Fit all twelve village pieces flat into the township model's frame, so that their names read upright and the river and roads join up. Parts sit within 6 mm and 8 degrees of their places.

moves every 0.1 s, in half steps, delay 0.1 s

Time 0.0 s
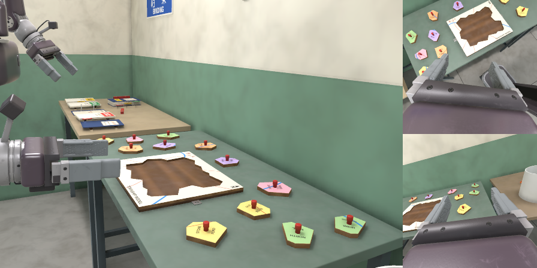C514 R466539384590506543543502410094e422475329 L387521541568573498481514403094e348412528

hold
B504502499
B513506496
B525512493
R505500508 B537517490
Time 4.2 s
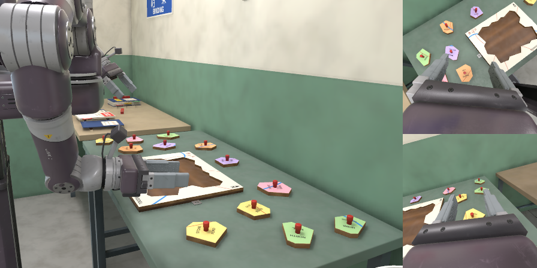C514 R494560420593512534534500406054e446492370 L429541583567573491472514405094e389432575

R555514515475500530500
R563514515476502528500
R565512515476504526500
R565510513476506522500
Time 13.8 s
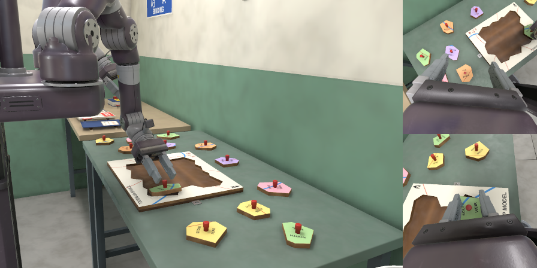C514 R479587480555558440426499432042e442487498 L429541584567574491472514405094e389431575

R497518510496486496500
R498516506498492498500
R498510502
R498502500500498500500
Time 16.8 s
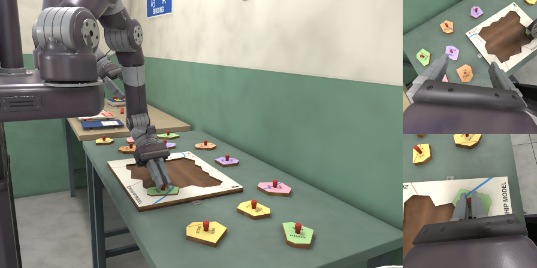C514 R477593480543567439418501442014e446488497 L429541584567573491472514405094e389431575

hold
hold
R500500498
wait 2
R502500498500500500529
hold
R500500498
hold
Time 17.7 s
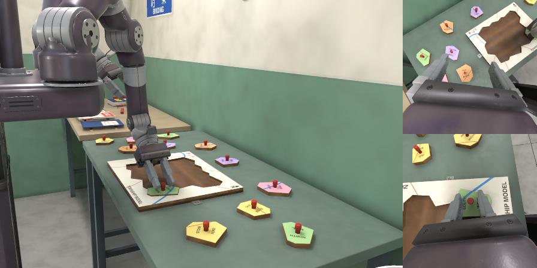C514 R477593480543567439418500443043e447488497 L429541584567573491472514405094e389431575

R498494498
R498482498
R504468494
R515460489
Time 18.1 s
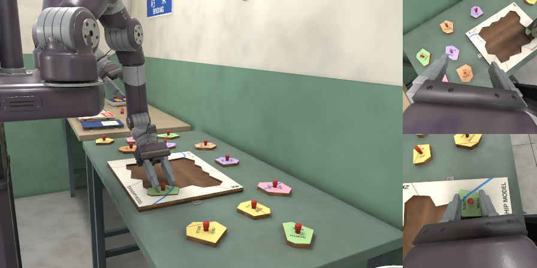C514 R477592480543567439418500443043e446487497 L429541584567573491472514405094e389431575

R532464479500498500500
R553478466498496500500
R572490456498494498500
R586496449500494498500
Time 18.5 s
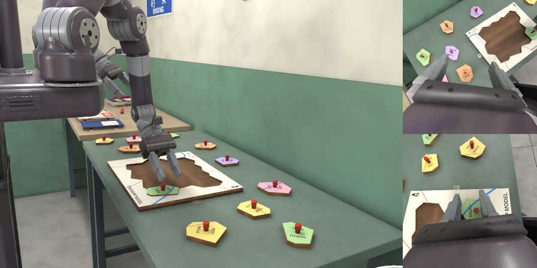C514 R484585476544567440419500441043e451480494 L429541584567573491472514405094e389431575

R591498443500494498500
R593498443498494498500
R595498444498494498500
R595498444498494498500
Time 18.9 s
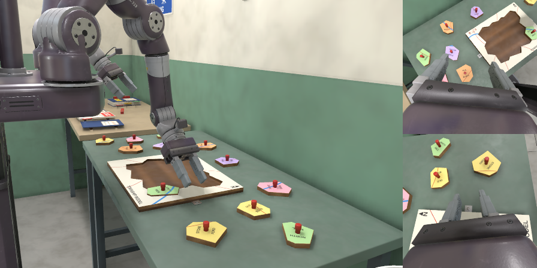C514 R503584465546566441421500438043e464480484 L429541584567573491472514405094e389431575

R595500444500494498500
R595500444500494498500
R595500444498494498500
R595498444498494498500
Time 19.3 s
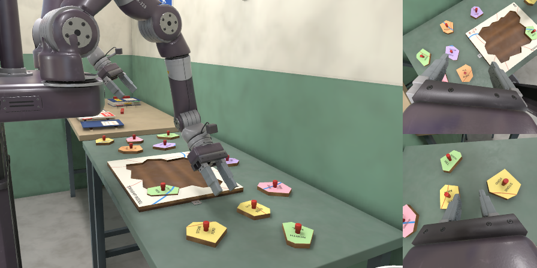C514 R523584453548566442423500436043e475481474 L429541584567573491472514405094e389431575

R595498444500494498500
R595500444500492498500
R591502445
R580506452500494496500
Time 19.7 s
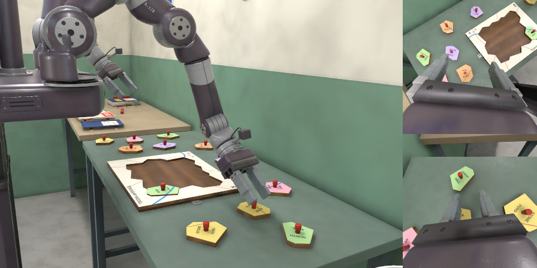C514 R543584442551565444426499433043e485485463 L429541584567573491472514405094e389431575

R563508461500494496500
R542508473
R523506486
R508502497500498500500
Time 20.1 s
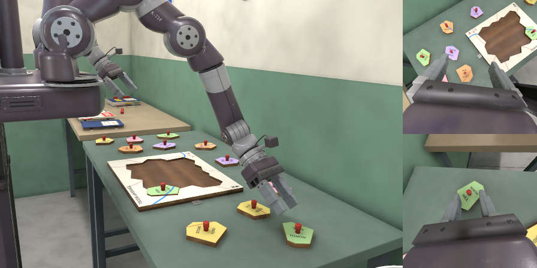C514 R557586433553565445428500431043e490490457 L430541584567574491472514405094e389431575

hold
hold
R498498498
R505504492
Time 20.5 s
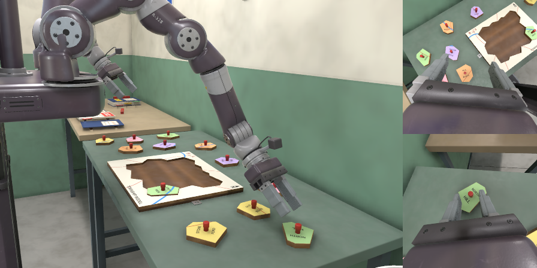C514 R558586433553565446429500430043e491491456 L429541584567574491472514405094e389431575

R513516483500498498500
R520526478
R518532479
R515528483500500500488
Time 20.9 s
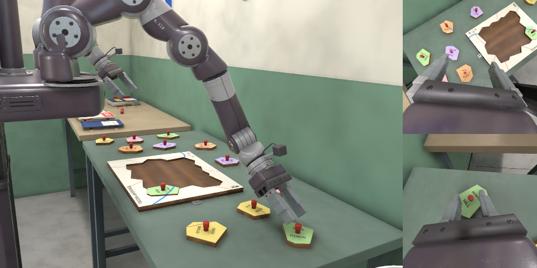C514 R561590430554564446429500430043e492495454 L430541584567574491472514405094e389431575

R509520491
R502510496
hold
hold
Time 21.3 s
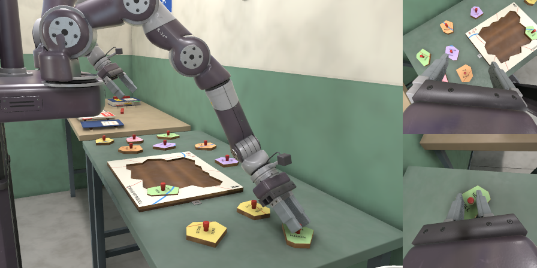C514 R563594428554564446429500430031e493500453 L430541584567574491472514405094e389431575

R498498498500500500470
hold
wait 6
R496498500
hold
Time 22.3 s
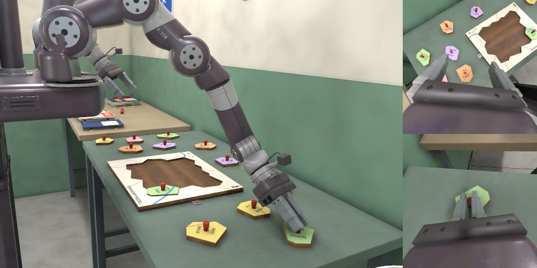C514 R563594428554564446429500430014e493500453 L430541584567574491472514405094e389431575

hold
hold
R498482498
R498462500500498500500
R498442504502494500500
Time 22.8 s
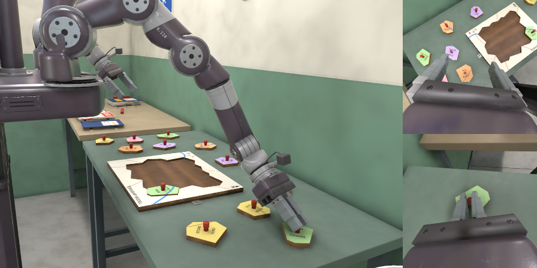C514 R563593428554564446429500429014e493499453 L430541584567574491472514405094e389431575

R493434511504488502500
R486446521507478509500
R479464530509472513500
R473480540511468515500
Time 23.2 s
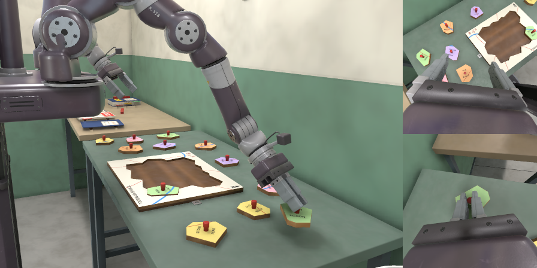C514 R561582431557567453436501423014e490485452 L429541584567573491472514405094e389431575

R470488548512468519500
R466492549510466521500
R466492549510466521500
R466492547510468521500
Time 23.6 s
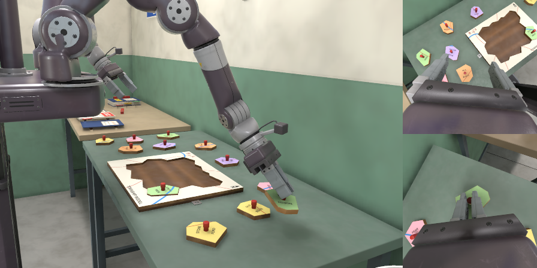C514 R556579439557576469453500412014e486475451 L430541584567574491472514405094e389431575

R466492547508468521500
R464492549508466521500
R464490547506466521500
R464492545504468520500
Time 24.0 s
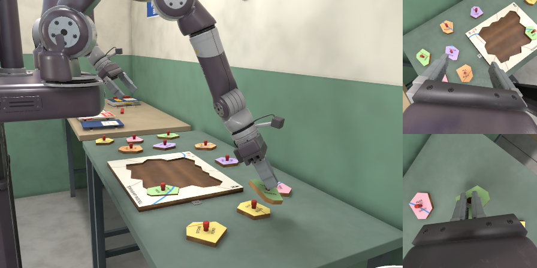C514 R548577450550586488477500403014e484468451 L430541584567574491472514405094e389431575

R464492545503468518500
R464494545503466516500
R464494545501466514500
R464496545499468512500
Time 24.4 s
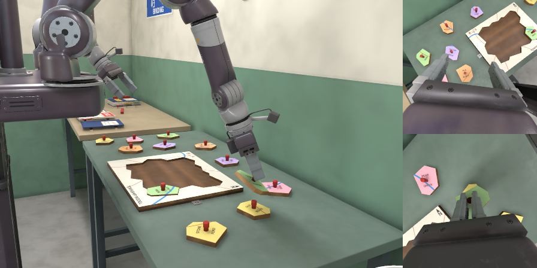C514 R541576460539592500501500400014e486462453 L430541584567574491472514405094e389431575

R464496543499468510500
R464496543501468508500
R466496543502468504500
R466498543500466502500
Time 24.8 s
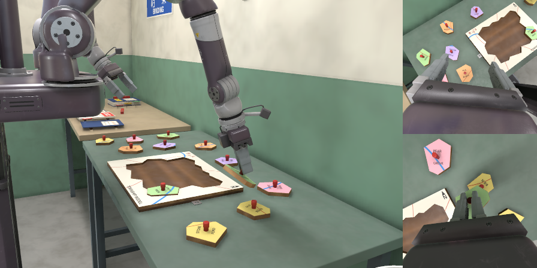C514 R535575468532594507521500402014e486458457 L430541584567574491472514405094e389431575

R466498541500468500500
R466500541502468498500
R468500544504468496500
R468500544506468495500
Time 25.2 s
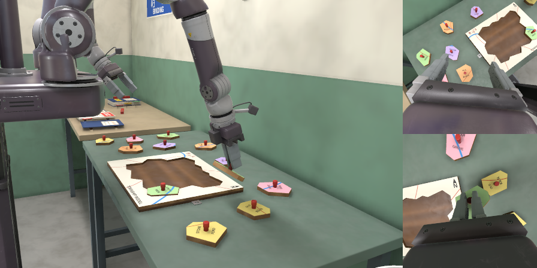C514 R527575479529595515546500411014e480459459 L430541584567574491472514405094e389431575

R468502544507468491500
R468502544509468491500
R468502546513468489500e464522495
R470504546515468489500e488510503
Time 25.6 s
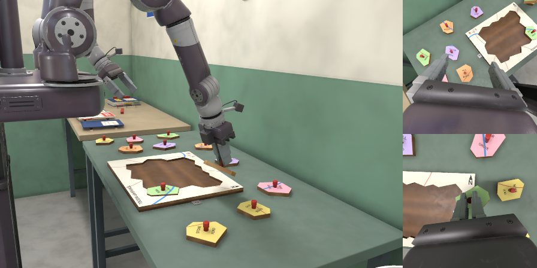C514 R521576487529593524563500423014e469464459 L429541584567574491472514405094e389431575

R472504546515468487500e498506506
R472504544515468487500e502508506
R470504544517470487500e503512506
R468504544519470488500e507516507
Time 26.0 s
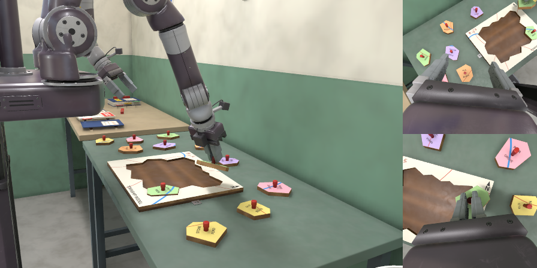C514 R514577498529587541581500442014e467466460 L430541584567574491472514405094e389431576

R466504545521468490500e511518507
R466506545523468490500e519520510
R466506545523468492500e527522512
R466508545523468494500e531526515
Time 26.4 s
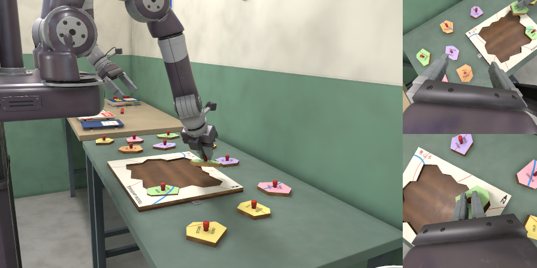C514 R507579508524578558592500462014e469470462 L429541584567573491472514405094e389431575

R466510541520468496500e529532514 Le500500500
R469520534518468497500e527544510 Le500500502
R476528526516472497500e526552506 Le500500504
R483530515512480499500
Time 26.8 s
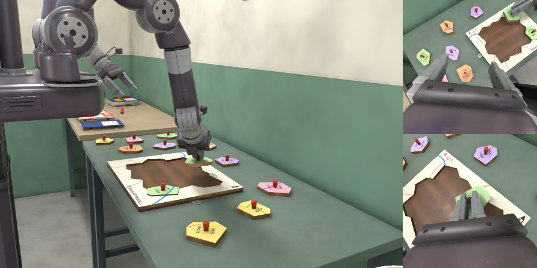C514 R501581517513569571598500482014e474477465 L429541584567574491472514405094e389431575

R492526503506490500500
R496514498502496500500
hold
hold
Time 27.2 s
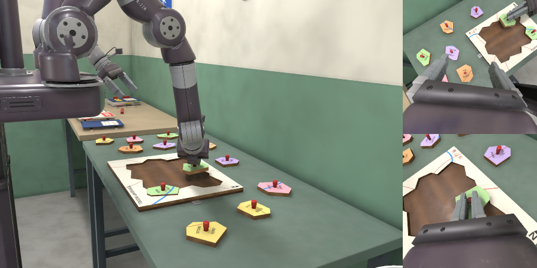C514 R498587520504564577600500494014e477484465 L430541584567574491472514405094e389431576

hold
hold
R502498498
R502498498
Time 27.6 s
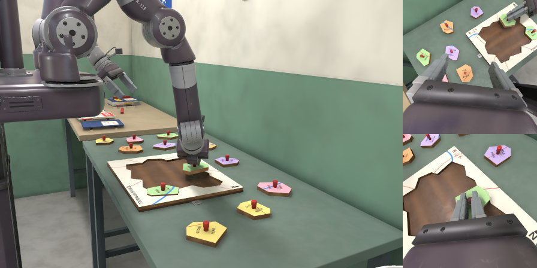C514 R498587520504564577600500494014e477484465 L429541584567574491472514405094e389431576

hold
hold
R500504494498500500500 Le501496512
R503512490494500500500
R503514490
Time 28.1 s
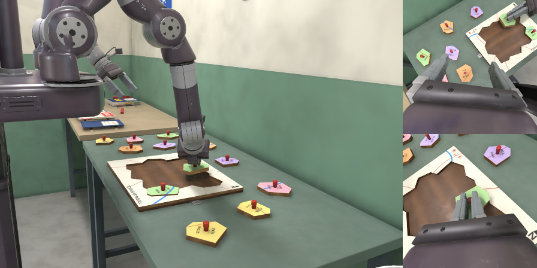C514 R499587519504564577600500495014e478484465 L429541584567573491472514405094e389431576

R498512494
R498508498
R498510498
R500514498
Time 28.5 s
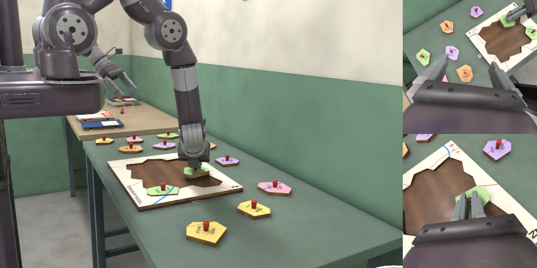C514 R499590519504566575600500494014e478486465 L430541584567574491472514405094e389431577

R500514498
R500510498
hold
hold
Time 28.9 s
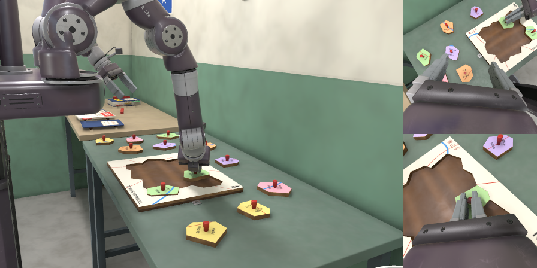C514 R499593519504566575600500495014e479489466 L430541584567574491472514405094e389431577

hold
R500498498500500500529
hold
hold
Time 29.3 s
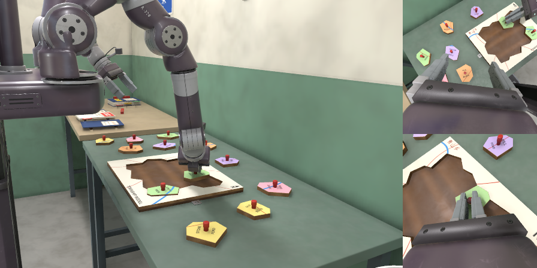C514 R499593519504566575600500495028e479489466 L429541584567573491472514405094e389431577

hold
R498496498
R498486498
R500474498
